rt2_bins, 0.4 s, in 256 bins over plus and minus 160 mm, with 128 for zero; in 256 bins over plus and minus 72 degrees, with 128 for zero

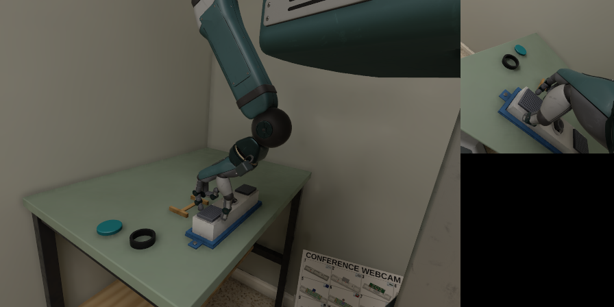R 308 138 863, 0 0 -100, 90 43 0, 33, tips 15 14 125, 15 79 125, 7 44 72. Base. Camera -107 387 1133, 79 -55 -26, -55 -83 8

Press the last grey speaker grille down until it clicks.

0 128 128 134 128 128 128 166 128 128 128 128 128 128 128 128 128 128 128 128
